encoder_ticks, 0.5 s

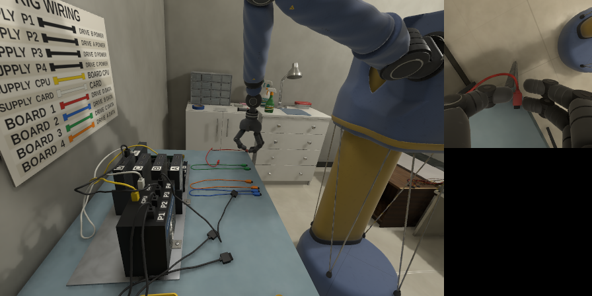R joints 138 68 79 128 51 -6 12, -146 -674 805, -2 2 -100, 46 89 1, 14, tips 0 -19 158, 15 17 160, -15 17 160. Torso joints 683. Base. Camera 787 -901 1231, -91 9 -41, 7 100 7
3623,2816,2944,3508,2626,1978,2188,14,0,-19,158,15,17,160,-15,17,160,683,0,0,2048

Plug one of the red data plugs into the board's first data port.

3624,2819,2947,3506,2623,1976,2190,14,0,-20,158,15,17,160,-15,18,160,684,0,0,2048
